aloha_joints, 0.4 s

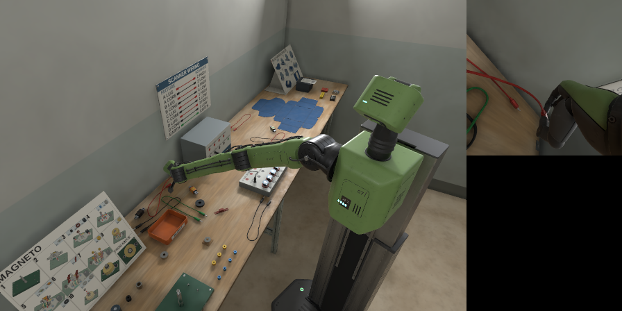R joints 7 60 47 -67 56, 260 -805 90, -48 -30 -82, 19 -95 24, 1, tips 18 34 106, 19 56 108, 7 45 62, -10 44 55. Torso joints 759. Base. Camera 779 229 1059, -52 -60 -61, -75 66 -1
[0.127, 1.042, 0.827, -1.170, 0.981, 0.02, 0.018, 0.034, 0.106, 0.019, 0.056, 0.108, 0.007, 0.045, 0.062, -0.010, 0.044, 0.055, 0.759, 0.000, 0.000, 0.000]

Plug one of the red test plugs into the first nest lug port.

[0.092, 1.058, 0.854, -1.211, 1.182, 0.00, 0.019, 0.043, 0.102, 0.020, 0.048, 0.103, 0.007, 0.045, 0.062, -0.010, 0.044, 0.055, 0.759, 0.000, 0.000, 0.000]
